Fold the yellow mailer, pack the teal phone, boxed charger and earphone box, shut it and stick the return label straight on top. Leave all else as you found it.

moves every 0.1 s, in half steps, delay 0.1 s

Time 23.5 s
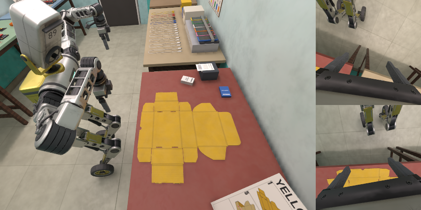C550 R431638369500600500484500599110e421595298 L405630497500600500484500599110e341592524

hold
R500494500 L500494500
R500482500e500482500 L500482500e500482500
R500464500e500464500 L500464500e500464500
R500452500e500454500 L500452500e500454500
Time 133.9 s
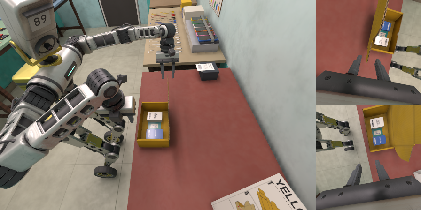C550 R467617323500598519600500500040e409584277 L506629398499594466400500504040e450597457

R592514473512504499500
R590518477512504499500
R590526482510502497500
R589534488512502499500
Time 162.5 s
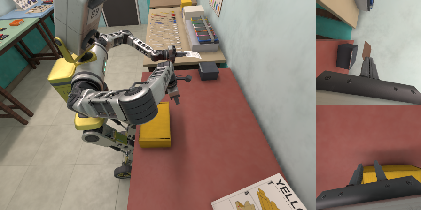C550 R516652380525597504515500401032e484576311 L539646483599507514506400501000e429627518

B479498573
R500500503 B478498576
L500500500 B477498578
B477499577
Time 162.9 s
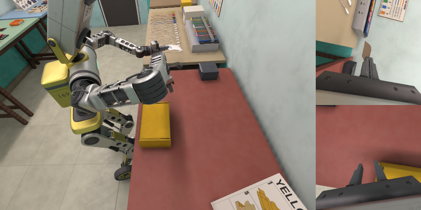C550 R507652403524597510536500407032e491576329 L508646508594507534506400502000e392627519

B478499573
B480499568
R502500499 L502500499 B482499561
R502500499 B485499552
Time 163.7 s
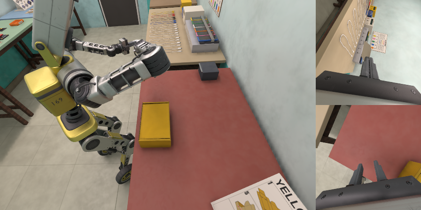C550 R484652434519597517566500425032e494576359 L448646533576506565505400504000e336627503

R502500499 L503502500 B491500490
B478501473
R498498494 L501496494 B463502458
L499496496500500500500e502492503 B451502445
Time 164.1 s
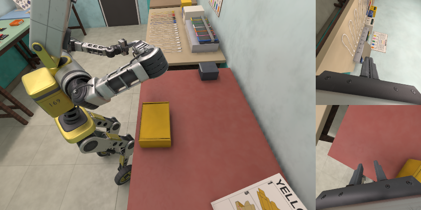C550 R482652428519597517564500423032e490576353 L449647529578507563505400504000e335628501

R500498497 B443503436
R500500497 L500498500 B440504431
B440504431
B443503435
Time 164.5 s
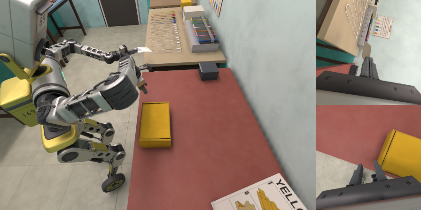C550 R467652389523597513547501412032e456576310 L456646495589507545506400503000e341627491

B450503443
B461502455
B474501469
R504502505 B489500486
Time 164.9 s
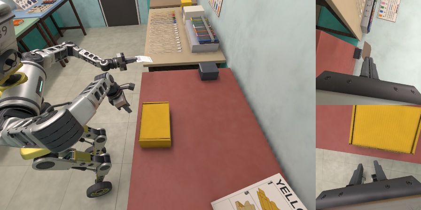C550 R451651363524597509532501405032e430576289 L456646469595507531506400502000e342627484

L500502503
hold
hold
hold
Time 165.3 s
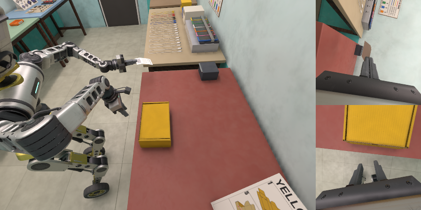C550 R450652362524597508531500405032e430576289 L457646467595507529507400502000e342627484

L500500500
hold
hold
R536492488500508503503 L507500460500504500500
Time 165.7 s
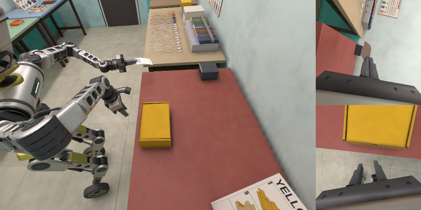C550 R450652362524597508531500405032e430576289 L457646467595507529506400502000e342627484

R571486474498516507500 L514502419498506501500
R586484468499518508500 L520504400500508503500
R586484468499518508500 L519502403501508502500
R586482471499518508500 L518500404501508502500e557520472
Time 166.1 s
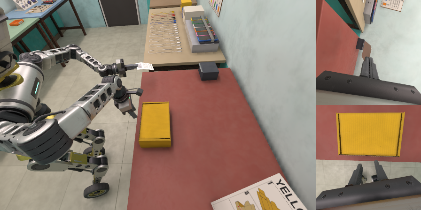C550 R467648355520598505519501402035e431579287 L460647448597508524508400502000e351632480

R586482471499518508500 L516502402500508503500e559518468
R586484468498518507500 L519502403498508501500e559520465
R584482469498518507500 L518502404498508501500e557522459
R586482471499518508500 L518502404501508502500e556520455
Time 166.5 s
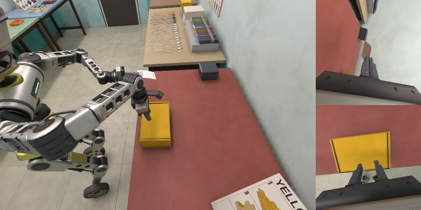C550 R483645349514599502507501400035e432581290 L463647430598509519509400502000e361635475

R580482473499516506500 L518502404501508502500e555520451
R550492483500510503500 L518502404498508501500e556518448
R518496494 L518502404498508501500
L518502404500508503500
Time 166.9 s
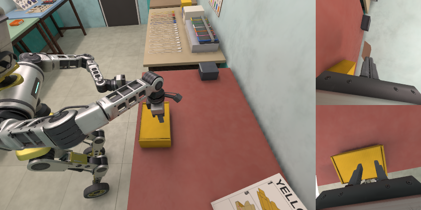C550 R496643345510600500498500400035e435584298 L467647409599510513510401501000e373639464

L516502405500508503500
L516502405500508503500e545508433
L516502402501508502500e544504432
L516502402500508500500e540502430
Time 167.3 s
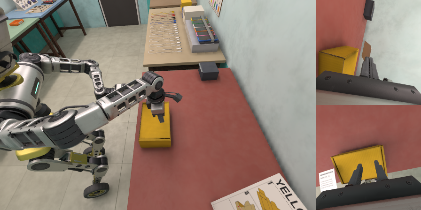C550 R496642345510599500498500400035e435584299 L471648386599512507512401500000e385642447

L518502404498508501500
L518502404500508503500
L516502405500508503500
L516502405500508503500
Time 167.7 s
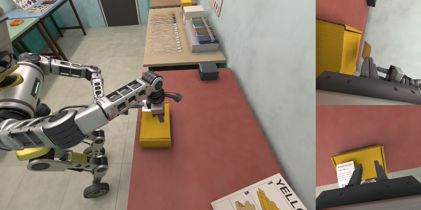C550 R496642345510599500498500400035e435584299 L474648365599513502513401500000e392643430

L515502411500508503500
L509502443500506500500e512490456
L503500480
hold
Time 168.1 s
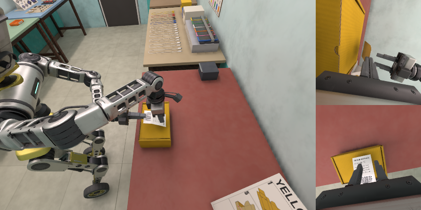C550 R496642344510599500498500400035e435584299 L476649352599514498514401500000e394641420

hold
hold
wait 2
L503500500
hold
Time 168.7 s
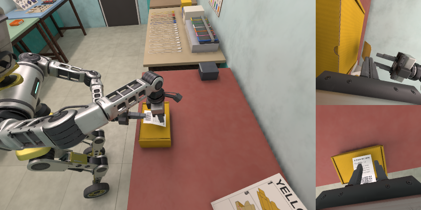C550 R496642345510599500498500400035e435584299 L476649352599514498514401500000e394641420

hold
hold
R502516509 L500518503
R500532517 L498538504
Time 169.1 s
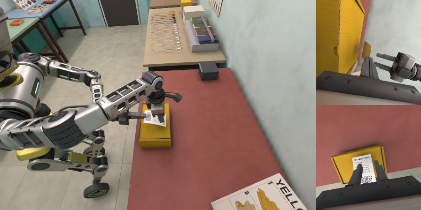C550 R496642345511599500498500400035e435584299 L477649352599514498513401500000e394641420

R498540521 L498546507
R500538520 L495542504
R500536520 L494536502
R500538520 L493530500
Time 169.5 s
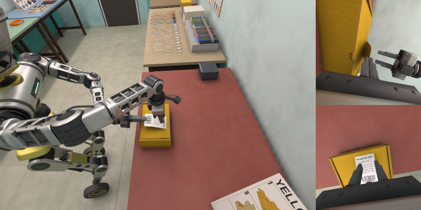C550 R496651349510599500498500400035e436588302 L476658353599514498514401500000e392645420

R499548516 L494516499
R500556510 L497506500
R499552506
R501542502
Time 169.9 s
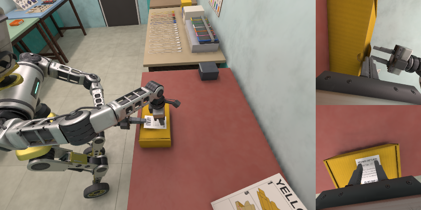C550 R496662352510599500498500400035e438594305 L475661354599514498514401500000e391647420

R500524500
hold
hold
L500500500500500500512
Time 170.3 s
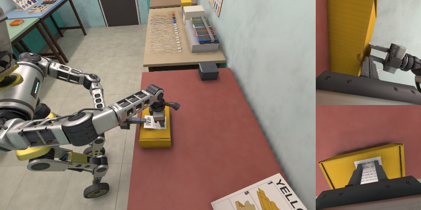C550 R496665352511599500498500400035e438595305 L475661354599514498514401500000e391647420

hold
hold
hold
hold
L500498500
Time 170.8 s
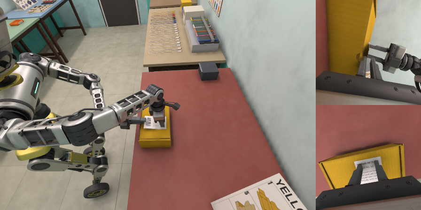C550 R496665352511599500498500400035e438595305 L475661354599513498513401500012e391647420

L496494501
L477492500
L458494501
L451498502
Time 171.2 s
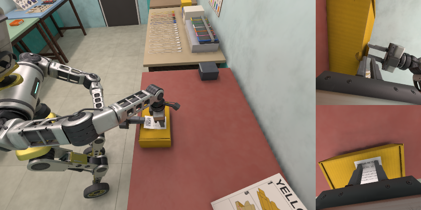C550 R496665352511599500498500400035e438595305 L473659354599514498514401500012e391647421

L453498501e494506515
L472500499
L493500500
hold
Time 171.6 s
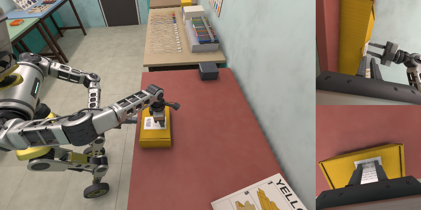C550 R496665352511599500498500400035e438595305 L464659354599514498514401500012e389649424

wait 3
L500500497
hold
L502502499
hold
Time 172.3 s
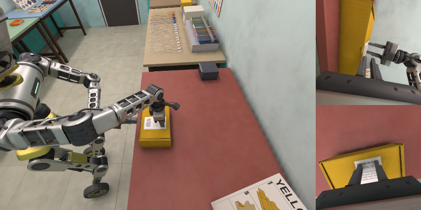C550 R496665352511599500498500400035e438595305 L464659354599514498514401500012e389649424

hold
hold
R482492499 L494494532500500500528
R463480501 L488486564
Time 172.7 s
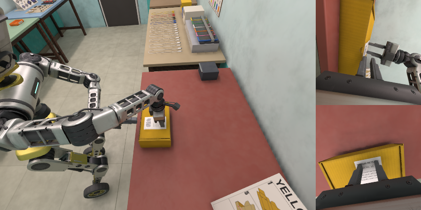C550 R495664352510599500498500400035e438594304 L463659356599514498514401500014e389649426

R451482502 L486482581
R451498502e492476473 L486482578
R470514500 L488484577
R490522500 L487484572e478480567
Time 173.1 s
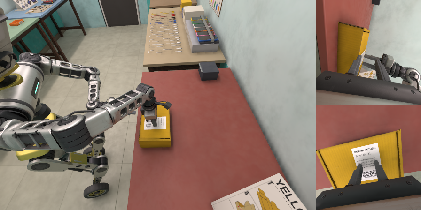C550 R486663352511599500498500400035e436590299 L461655371599514498514401500040e385648439

R499518498 L492490546e487484542
R496504498 Le495494514
R470490500
R446482501
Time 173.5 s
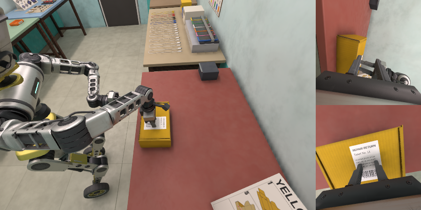C550 R485665352511599500498500400035e436590298 L459654379599514498514401500040e382645449

R450494500
R470516500
R488520501
R496502501
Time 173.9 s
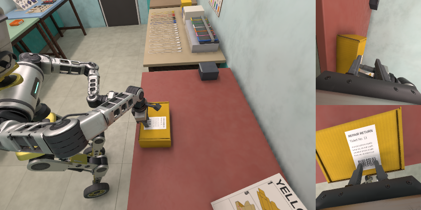C550 R476665353511599500498500400035e435587294 L459654379599514498514401500040e382645448

R496466498
R494434495
R487426480
R481440462
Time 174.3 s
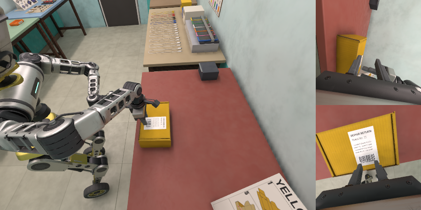C550 R474654351511599500498500400035e433583290 L459654379599513498513401500040e382645448

R477454442 L500500500
R473464430
R471468424
R469470423e459492429
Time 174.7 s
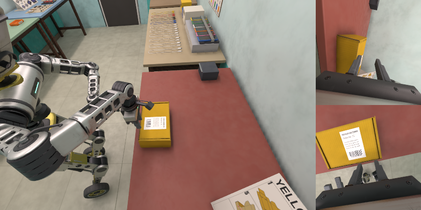C550 R468646337511599501498501400035e426580275 L459654379599514498514401500040e382645448

R469470423
R473470430
R483482455
hold
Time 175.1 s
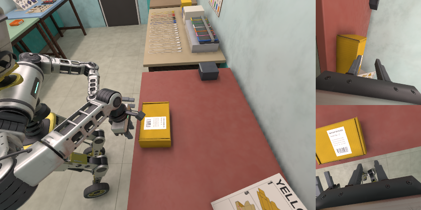C550 R463640324511599501498501400035e419580264 L459653379599513498513401500040e382645448

hold
hold
hold
hold
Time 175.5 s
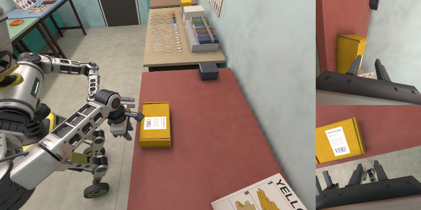C550 R463640323511599500498500400035e417581263 L459654379599514498514401500040e382645448

hold
hold
hold
hold
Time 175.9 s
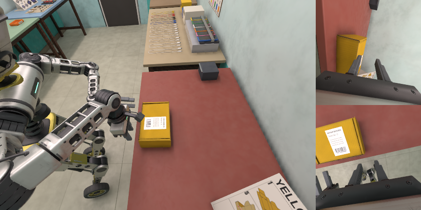C550 R463640323510599500498500400035e417581263 L459654379599514498514401500040e382645448

hold
hold
hold
hold
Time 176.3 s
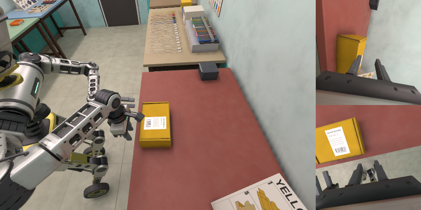C550 R463640323510599500498500400035e417581263 L459654379599514498514401500040e382645448

done
